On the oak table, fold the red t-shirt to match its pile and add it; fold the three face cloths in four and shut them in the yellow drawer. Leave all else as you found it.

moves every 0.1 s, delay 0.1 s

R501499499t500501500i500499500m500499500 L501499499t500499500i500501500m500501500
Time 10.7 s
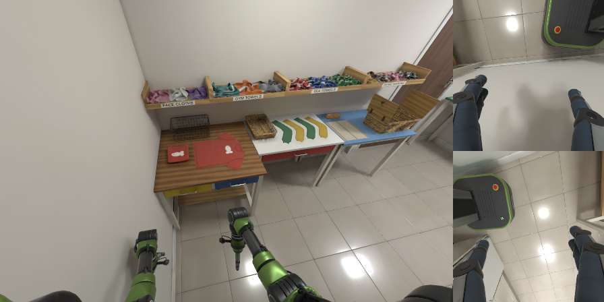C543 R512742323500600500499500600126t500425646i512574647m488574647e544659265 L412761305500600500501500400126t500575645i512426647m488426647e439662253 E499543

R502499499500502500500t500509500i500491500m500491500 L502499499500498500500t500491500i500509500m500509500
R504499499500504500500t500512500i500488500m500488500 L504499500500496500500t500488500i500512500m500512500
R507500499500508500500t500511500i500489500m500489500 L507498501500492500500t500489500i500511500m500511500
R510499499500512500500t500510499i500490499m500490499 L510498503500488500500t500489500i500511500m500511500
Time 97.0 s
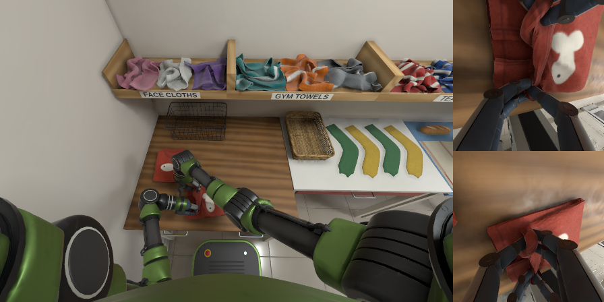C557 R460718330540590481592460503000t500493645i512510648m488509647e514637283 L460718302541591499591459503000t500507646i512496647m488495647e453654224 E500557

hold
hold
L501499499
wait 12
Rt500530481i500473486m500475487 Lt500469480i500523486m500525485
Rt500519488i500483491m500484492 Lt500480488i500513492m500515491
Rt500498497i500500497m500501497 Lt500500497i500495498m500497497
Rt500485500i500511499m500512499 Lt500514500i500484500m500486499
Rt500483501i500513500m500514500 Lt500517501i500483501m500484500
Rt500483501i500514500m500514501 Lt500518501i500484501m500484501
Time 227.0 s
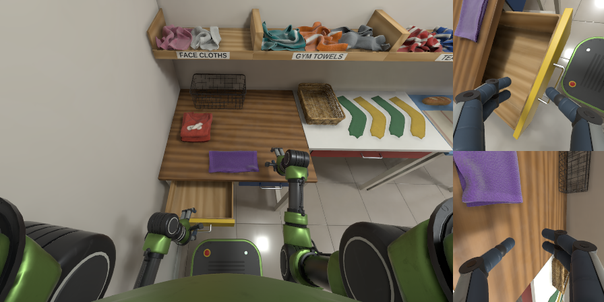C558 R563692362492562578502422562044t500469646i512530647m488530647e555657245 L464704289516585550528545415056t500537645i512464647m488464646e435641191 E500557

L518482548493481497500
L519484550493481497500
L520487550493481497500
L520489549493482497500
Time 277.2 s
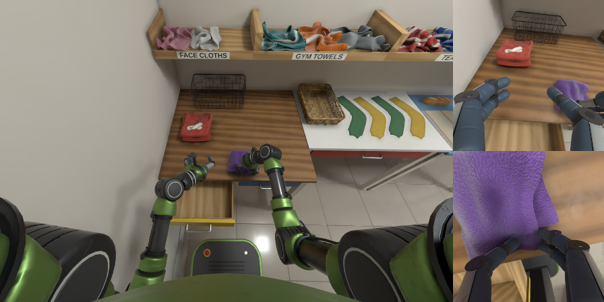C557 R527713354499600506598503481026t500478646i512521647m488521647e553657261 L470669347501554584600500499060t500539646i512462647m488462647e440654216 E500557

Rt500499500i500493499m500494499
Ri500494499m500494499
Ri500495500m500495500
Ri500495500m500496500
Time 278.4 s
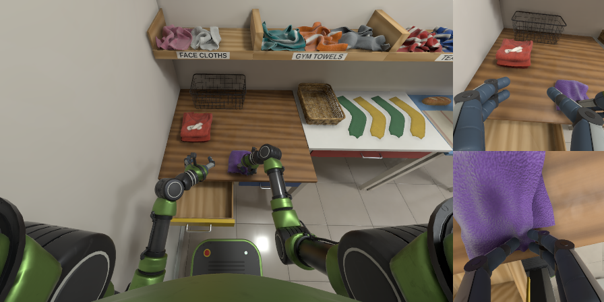C557 R527714354499600506598502481012t500477645i512506648m488506647e553657261 L470669346501554584600500499060t500539646i512462647m488462647e440654216 E500557

Rt500505499i500492496m500495497
Rt500517494i500483491m500486492
Rt500528488i500475485m500479487
Rt500529486i500474484m500480488
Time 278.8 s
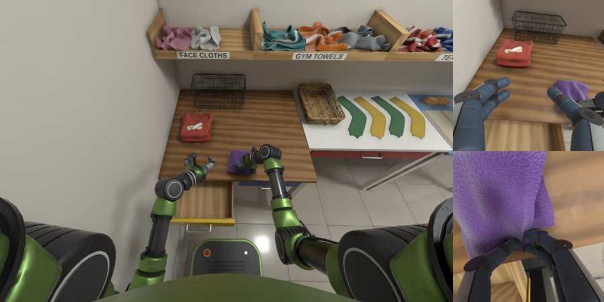C557 R527714354499600506598502481005t500479643i512504647m488499644e553657261 L470669346501554584600500499060t500539646i512462647m488462647e440654216 E500557

Rt500526488
Ri500478487m500483490
hold
hold
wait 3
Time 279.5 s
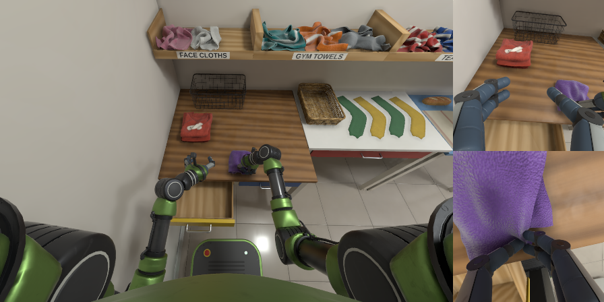C557 R528710354500600506598502480000t500484642i512500646m488497644e553653262 L471665348502554584600500498060t500539646i512462647m488462647e440650218 E500557

R501498499500499499500
R501491499501499499500
R500482499503499499500
R499473500505498499500
R499466501505498499500
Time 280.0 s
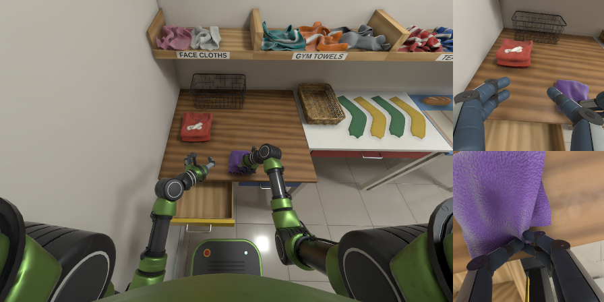C557 R528707354500600507598501480000t500485642i512499646m488498644e553653261 L471665348502554584600500498060t500539646i512462647m488462647e440650217 E500557

R498462501506498500500
R498461502506498500500
R498461503507498500500
R498461505508498499500
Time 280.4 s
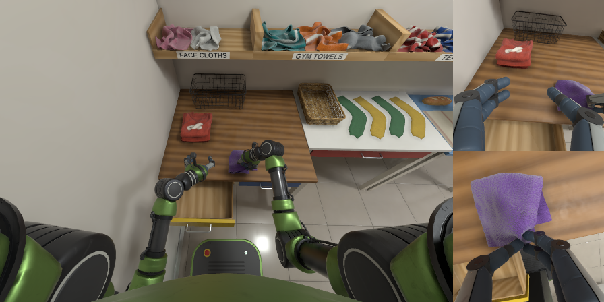C557 R528695355500599514598502483000t500485642i512499646m488497644e553653259 L471665348502554584600500498060t500539646i512462647m488462647e440650217 E500557

R498460506509498499500
R497460507509497498500
R497461508509497499500
R496462509509497499500
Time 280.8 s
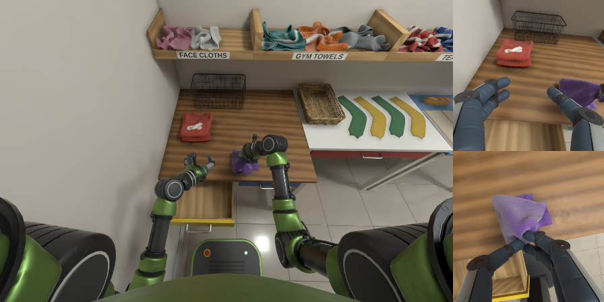C557 R527681357501597524599502486000t500485642i512499646m488497644e553653259 L471665348502554584600500498060t500539646i512462647m488462647e440650217 E500557

R496462509509497499500
R496461510510497499500
R496461511510497499500
R497462511510498499500
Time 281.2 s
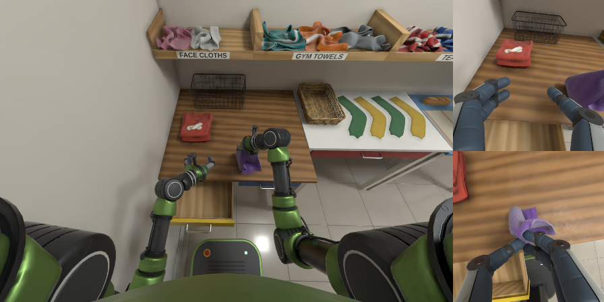C557 R526667361501594535599502489000t500485642i512499646m488497644e552653263 L471665348502554584600500498060t500539646i512462647m488462647e440650217 E500557

R497462511509498499500
R497462512509498499500
R496462512509497499500
R496462511509497499500
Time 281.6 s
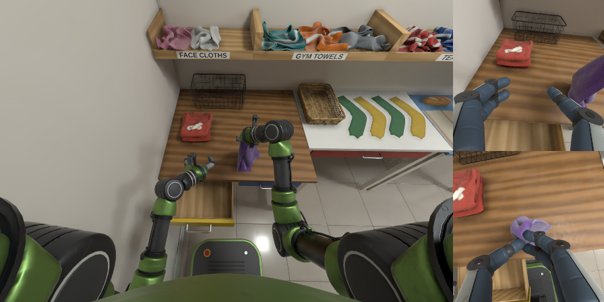C557 R524654366501589545600502492000t500485642i512500646m488497644e551651267 L471665348502554584600500498060t500539646i512462647m488462647e440650217 E500557

R497462511509498499500
R497461511508499499500
R497462511508499499500
R497462511508499499500
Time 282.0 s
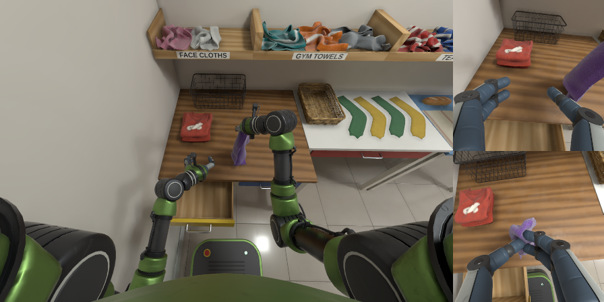C557 R523641370501584554600501495000t500485642i512500646m488497644e550650274 L471665348502554584600500498060t500539646i512462647m488462647e440650217 E500557

R497462511508499499500
R497462511507500499500
R497462511507500500500
R497462512507500500500
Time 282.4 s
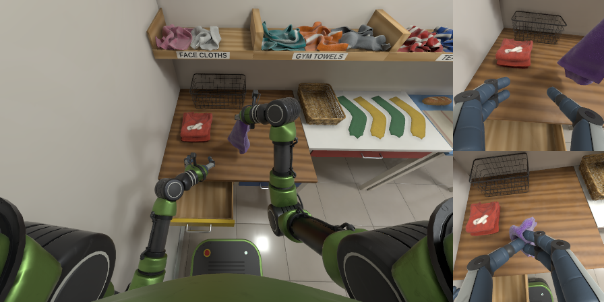C557 R522627375502579562600501496000t500485642i512500646m488497644e548647282 L471665348502554584600500498060t500539646i512462647m488462647e440650217 E500557

R497462512508499500500
R498462512508499499500
R498463512508499499500
R498465512507500499500
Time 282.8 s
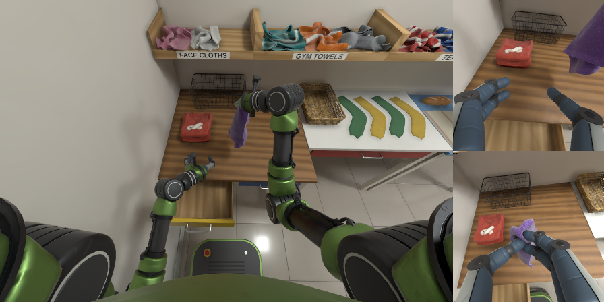C557 R521614380502573569600501497000t500485642i512500646m488497644e547642290 L471665348502554584600500498060t500539646i512462647m488462647e440650217 E500557

R498468511506500500500
R498474508505500500500i500478486
R499480506504500500500
R499488503
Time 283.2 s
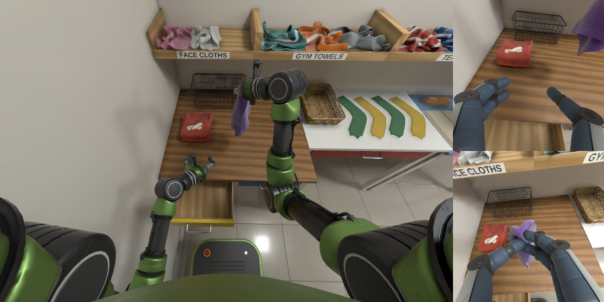C557 R520602384502567574600500497000t500485642i512500646m488497644e545638297 L471665348502554584600500498060t500539646i512462647m488462647e440650217 E500557

hold
hold
hold
hold
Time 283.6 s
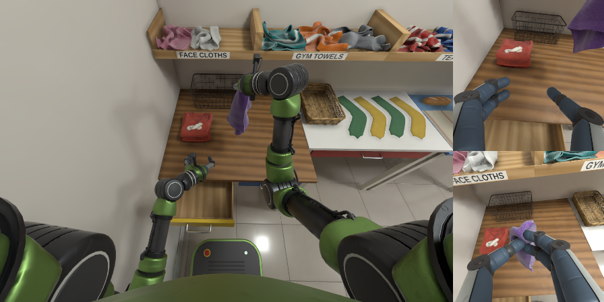C557 R520600385502566575600500497000t500485642i512500646m488497644e545637299 L471665348502554584600500498060t500539646i512462647m488462647e440650217 E500557

hold
hold
hold
hold
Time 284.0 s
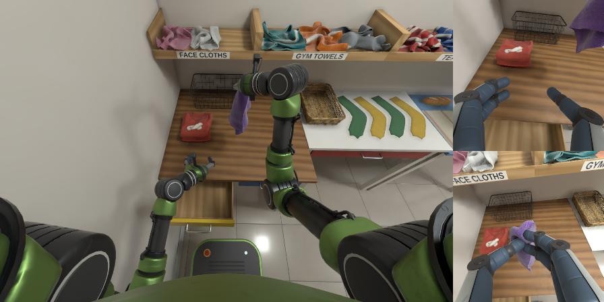C557 R520600385502566575600500497000t500485642i512500646m488497644e545637299 L471665348502554584600500498060t500539646i512462647m488462647e440650217 E500557

hold
hold
hold
hold
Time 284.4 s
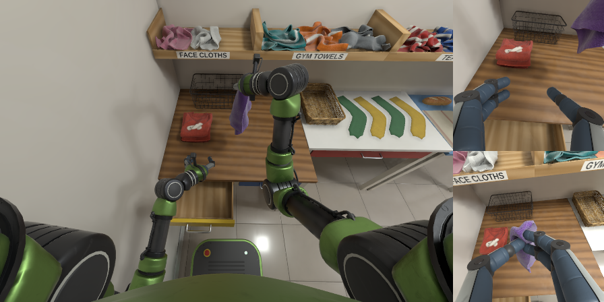C557 R520600385502566575600500497000t500485642i512500646m488497644e545637299 L471665348502554584600500498060t500539646i512462647m488462647e440650217 E500557

hold
hold
hold
hold
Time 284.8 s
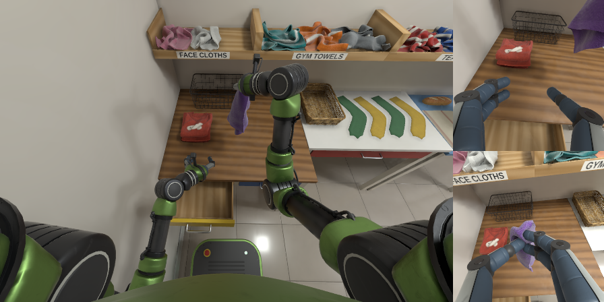C557 R520600385502566575600500497000t500485642i512500646m488497644e545637299 L471665348502554584600500498060t500539646i512462647m488462647e440650217 E500557

hold
hold
hold
hold
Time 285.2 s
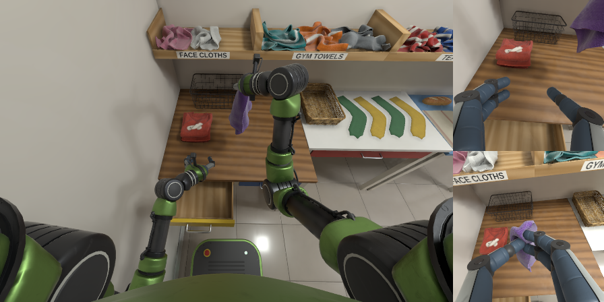C557 R520600385502566575600500497000t500485642i512500646m488497644e545637299 L471665348502554584600500498060t500539646i512462647m488462647e440650217 E500557

hold
hold
hold
hold
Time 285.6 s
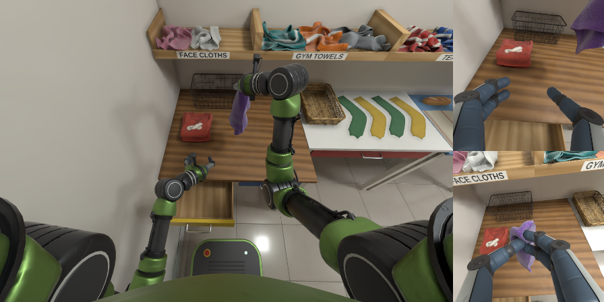C557 R520600385502566575600500497000t500485642i512500646m488497644e545637299 L471665348502554584600500498060t500539646i512462647m488462647e440650217 E500557

hold
hold
hold
hold
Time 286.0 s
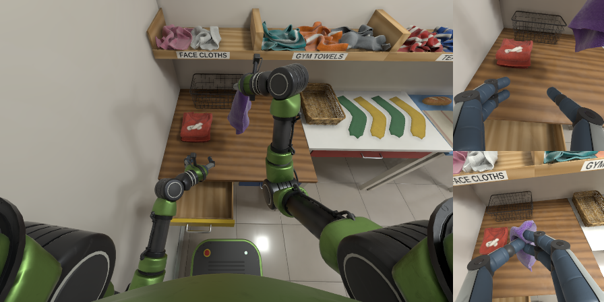C557 R520600385502566575600500497000t500485642i512500646m488497644e545637299 L471665348502554584600500498060t500539646i512462647m488462647e440650217 E500557

hold
hold
hold
hold
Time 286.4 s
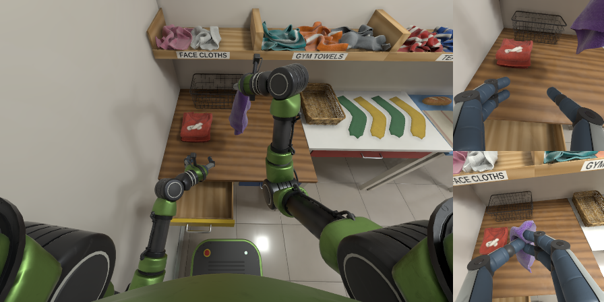C557 R520600385502566575600500497000t500485642i512500646m488497644e545637299 L471665348502554584600500498060t500539646i512462647m488462647e440650217 E500557

hold
hold
hold
hold
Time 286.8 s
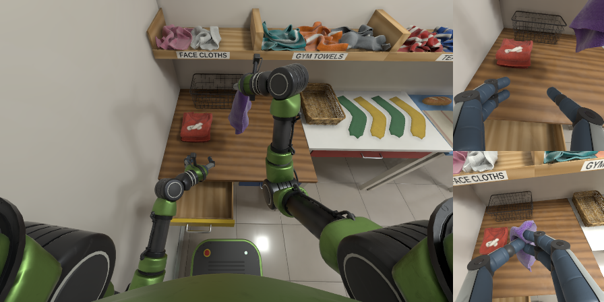C557 R520600385502566575600500497000t500485642i512500646m488497644e545637299 L471665348502554584600500498060t500539646i512462647m488462647e440650217 E500557

hold
hold
hold
hold
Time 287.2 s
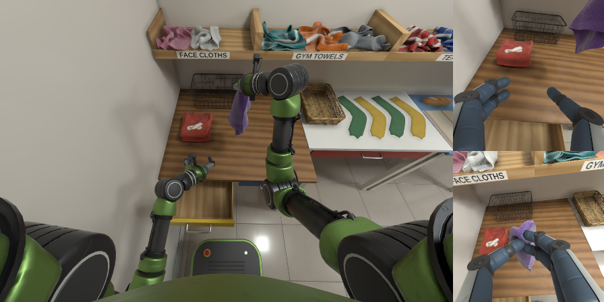C557 R520600385502566575600500497000t500485642i512500646m488497644e545637299 L471665348502554584600500498060t500539646i512462647m488462647e440650217 E500557

hold
hold
L505498500501499500500i500501500
L511496501503498500500t500496499i500503499m500503499
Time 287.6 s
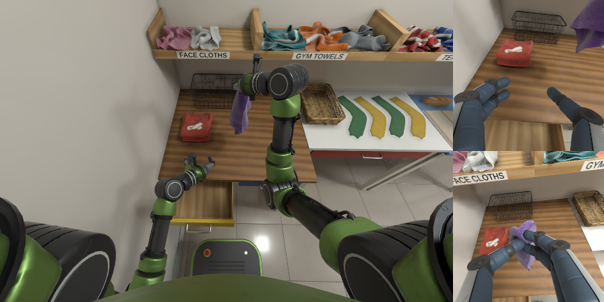C557 R520600385502566575600500497000t500485642i512500646m488497644e545637299 L471665348502554584600500498060t500539646i512462647m488462647e440650217 E500557

L520493503505497501500t500499500i500501500m500501500
L526491504506497501500t500495500i500504500m500504500
L533488505508496501500t500500501i500500501m500501500
L536487506509495501500i500501500
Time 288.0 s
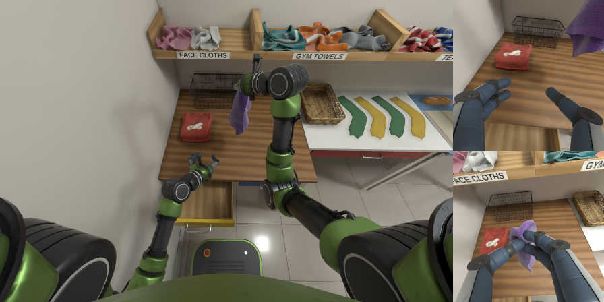C557 R520600385502566575600500497000t500485642i512500646m488497644e545637299 L476663349499550586600501501056t500537645i512464647m488464647e436650219 E500557

L539486507510495501500t500502500i500499500m500499500
L539487507510495500500
L539486507510495500500
L539487506509495501500
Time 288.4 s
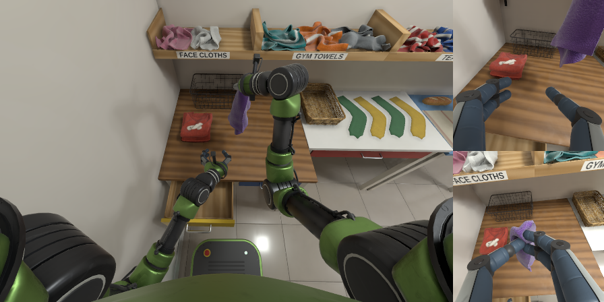C557 R520600385502566575600500497000t500485642i512500646m488497644e545637299 L489658352492540591600502507055t500537646i512464647m488464647e433652226 E500557

L539486506509495501500
L539486506509495501500
L538486506510495501500
L538487507510495501500
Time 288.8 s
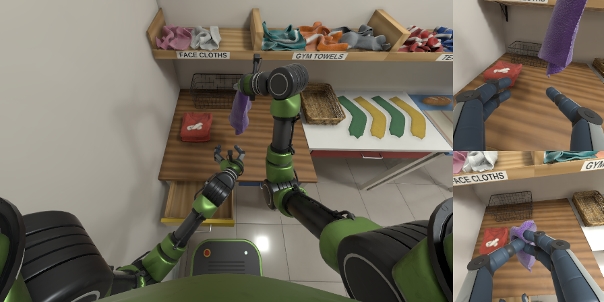C557 R520600385502566575600500497000t500485642i512500646m488497644e544637299 L503654354486530594599502514056t500537646i512464647m488464647e436653236 E500557

L536487506509495501500
L532488505508496500500
L525491504506497500500
L517493502504498500500
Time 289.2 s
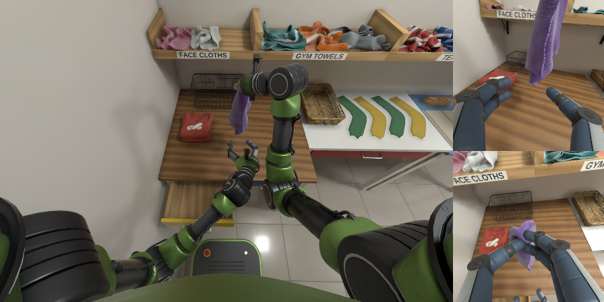C558 R522603382503566575600500497000t500485642i512500646m488497644e545640296 L517652354480519596598501520056t500537646i512464647m488464647e445657243 E500557

L509496501
hold
L500499499501500500500
hold
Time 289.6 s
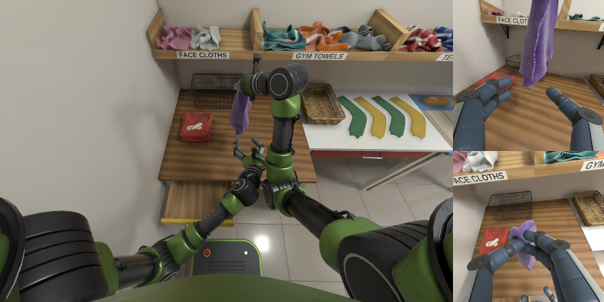C558 R522603382502566575600500497000t500485642i512500646m488497644e545640296 L521651355479516596598500522056t500537646i512464647m488464647e448657246 E500557

hold
hold
hold
hold
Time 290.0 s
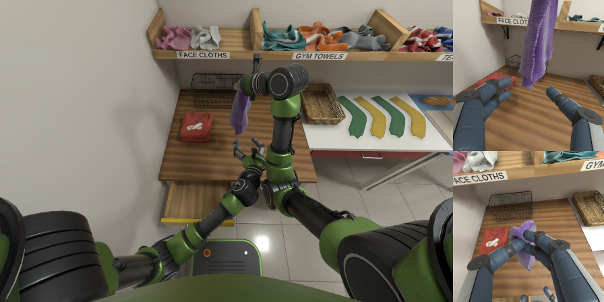C558 R522603382502566575600500497000t500485642i512500646m488497644e545640296 L521650355479515596598500522056t500537646i512464647m488464647e448657245 E500557

hold
L499499498
hold
hold
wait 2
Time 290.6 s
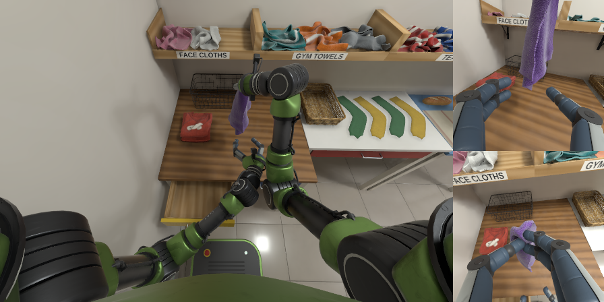C558 R522603382502566575600500497000t500485642i512500646m488497644e545640296 L521650355479515596598500522056t500537646i512464647m488464647e448657245 E500557

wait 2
L499500501t500496500i500504500m500504500
L498499504t500495500i500505500m500505500
L497499508t500495500i500505500
L497499511m500502500
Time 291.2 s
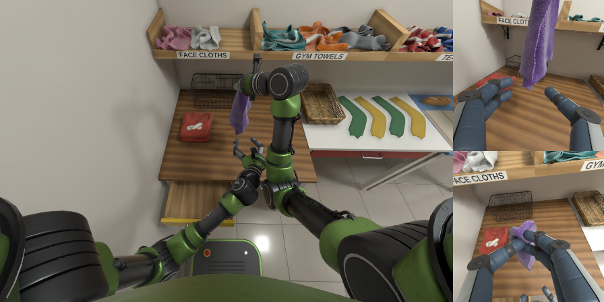C558 R522603382502566575600500497000t500485642i512500646m488497644e545640296 L521650356479516596598500522050t500534646i512467647m488467647e448657245 E500557

L497499514t500490498i500508499m500508499
L496499515t500497499i500503499m500503499
L496499516t500500501i500500499m500501500
L496500516t500504501i500497500
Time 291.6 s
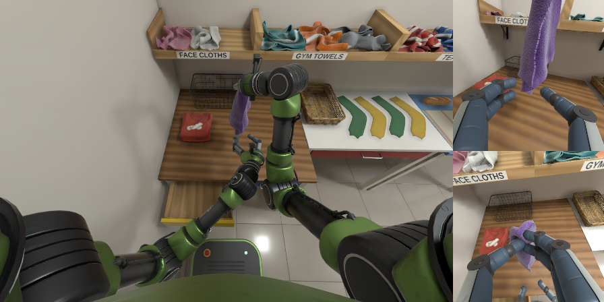C558 R522603382502566575600500497000t500485642i512500646m488497644e545640296 L520650361479516596598500522038t500528644i512473646m488472646e450657247 E500557

L496500516
L496500516t500501500
L495500516
L495501516
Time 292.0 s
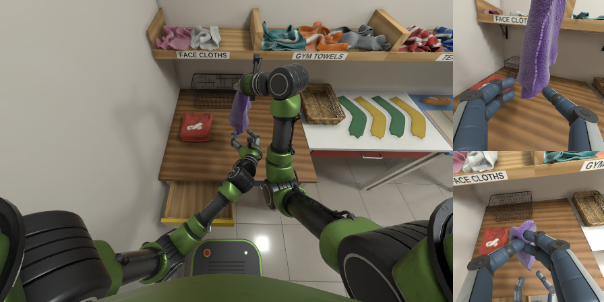C558 R522603382502566575600500497000t500485642i512500646m488497644e545640296 L518651367479515596598500522044t500531646i512470646m488471646e452657249 E500557

L496502515
L497501513
L497501510
L498501507
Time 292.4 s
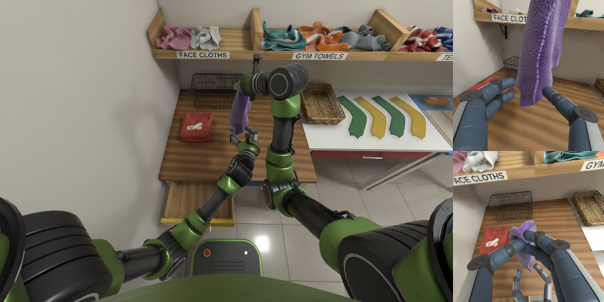C558 R522603382502566575600500497000t500485642i512500646m488497644e545640296 L517651372479515596598500522044t500531646i512470646m488471646e453656252 E500557

L498501504
hold
hold
L500499499
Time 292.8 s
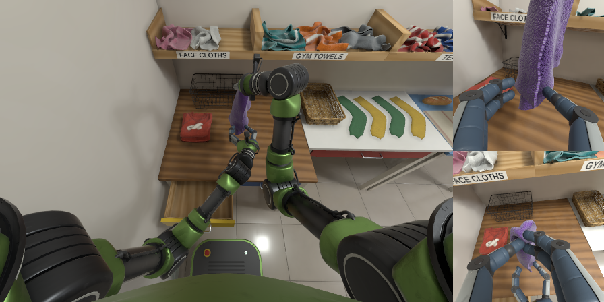C558 R522603382502566575600500497000t500485642i512500646m488497644e545640296 L516652374479515596598500522044t500531646i512470646m488471646e454656253 E500557

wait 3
Lt500495500i500504500m500505500
hold
Lt500495500i500504500
Lt500495500i500504500m500505500
Lt500495500i500504500m500505500
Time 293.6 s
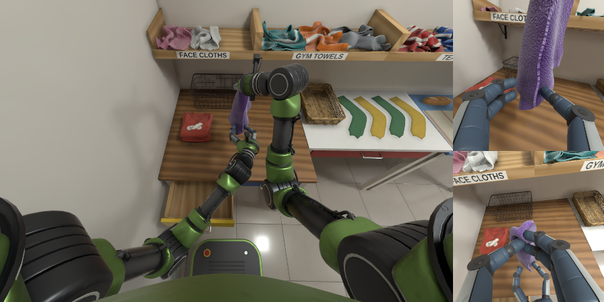C558 R522603382502566575600500497000t500485642i512500646m488497644e545640296 L516652374479515596598500522036t500527646i512473646m488475646e454656253 E500557

Lt500495500i500504500
Lt500495500i500504500m500505500
Lt500495500i500504500m500505500
Lt500495500i500504500
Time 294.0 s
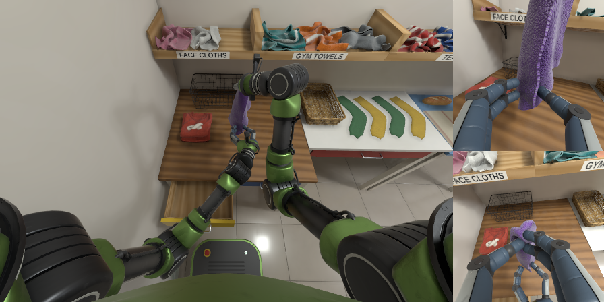C558 R522603382502566575600500497000t500485642i512500646m488497644e545640296 L516652374479515596598500522025t500521646i512478646m488480646e454656253 E500557

Lt500495500i500504500m500505500
Lt500495500i500504500m500505500
Lt500495500i500504500m500505500
Lt500495500i500504500m500505500
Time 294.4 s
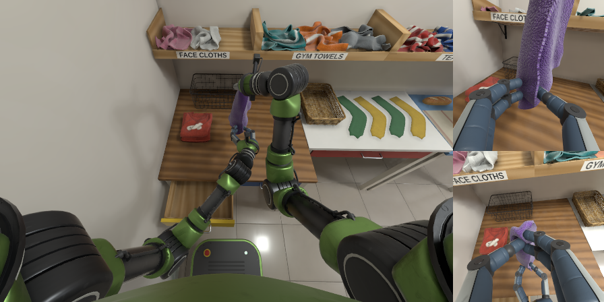C558 R522603382502566575600500497000t500485642i512500646m488497644e545640296 L516652374479515596598500522015t500515646i512482646m488485647e454656253 E500557

Lt500495500i500504500m500505500
Lt500495500i500504500m500505500
Lt500495500i500504500m500505500
Lt500494500i500504501m500505500
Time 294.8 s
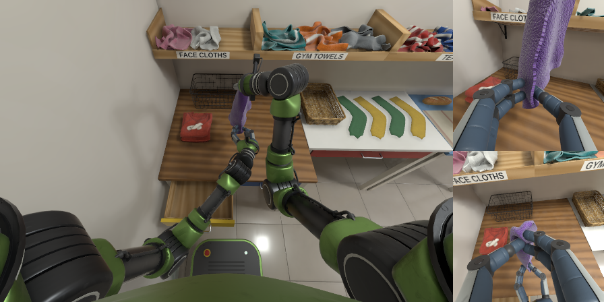C558 R522603382502566575600500497000t500485642i512500646m488497644e545640296 L516652374479515596598500522005t500510646i512486646m488490647e454656253 E500557

Lt500494499i500504500m500506499
Lt500493499i500505500m500507499
Lt500498499i500507500m500508499
Li500507499m500504498
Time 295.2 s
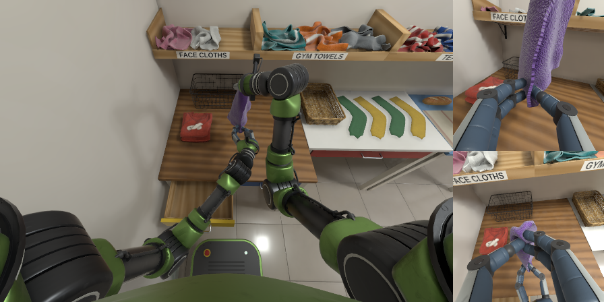C558 R522603382502566575600500497000t500485642i512500646m488497644e545640296 L516652374479515596598500522001t500508647i512489647m488491648e454656253 E500557

Li500508499
Li500509498
Lt500496498i500506498m500504498
Lt500485493i500511495m500513495
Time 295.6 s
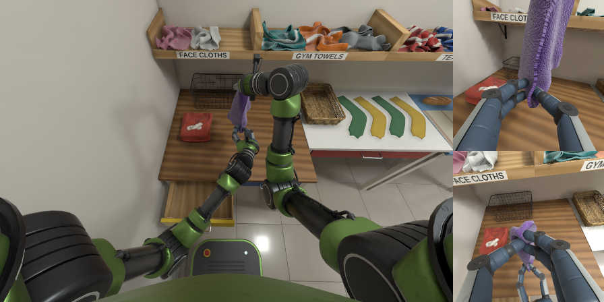C558 R522603382502566575600500497000t500485642i512500646m488497644e545640296 L516652374479515596598500522000t500509647i512493648m488491648e454656253 E500557

Lt500474485i500519489m500521490
Lt500466478i500526485m500527485
Li500525485
Lt500469479
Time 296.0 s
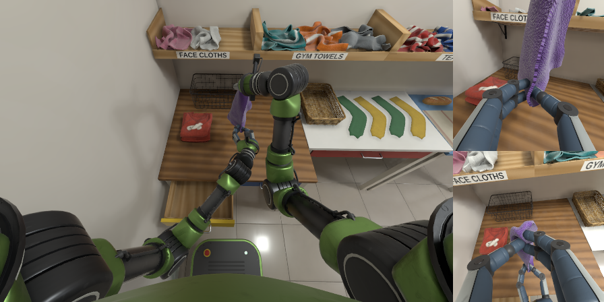C558 R522603382502566575600500497000t500485642i512500646m488497644e545640296 L516652374479515596598500522000t500507646i512494647m488494647e454656253 E500557

hold
hold
hold
Lt500470480
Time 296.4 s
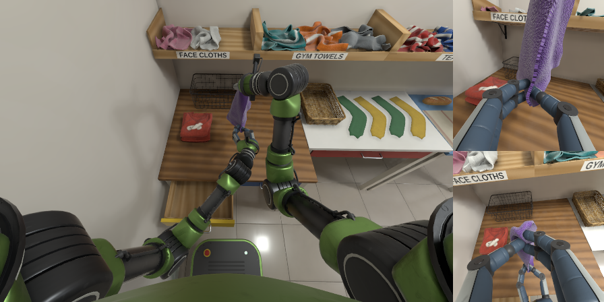C558 R522603382502566575600500497000t500485642i512500646m488497644e545640296 L516652374479515596598500522000t500507645i512494647m488494647e454656253 E500557

hold
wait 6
R501499498 L497499499499501502500
R503500497 L495499499499502504500
R505500495499499500500 L491499499498504507500
